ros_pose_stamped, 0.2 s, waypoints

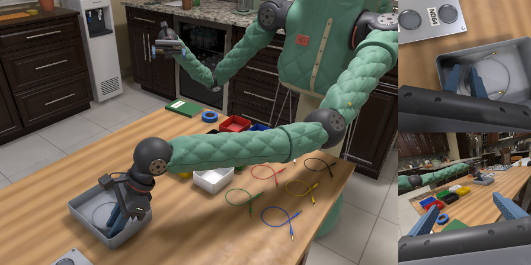R 616 -371 202, 60 80 -7, 80 -60 7, 110. L 1170 96 19, 52 -18 -84, -33 -95 0, 22. Camera 1368 598 602, -58 -61 -53, -73 69 1
right_pose: {position: {x: 0.6155, y: -0.3705, z: 0.2021}, orientation: {x: -0.642, y: -0.350, z: -0.621, w: 0.281}}
right_gripper: {position: 0.1100}
left_pose: {position: {x: 1.1700, y: 0.0960, z: 0.0194}, orientation: {x: 0.946, y: -0.159, z: 0.280, w: 0.046}}
left_gripper: {position: 0.0215}

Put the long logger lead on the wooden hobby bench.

right_pose: {position: {x: 0.6162, y: -0.3704, z: 0.2019}, orientation: {x: -0.642, y: -0.351, z: -0.621, w: 0.281}}
left_pose: {position: {x: 1.1702, y: 0.0961, z: 0.0182}, orientation: {x: 0.946, y: -0.159, z: 0.279, w: 0.046}}
left_gripper: {position: 0.0000}
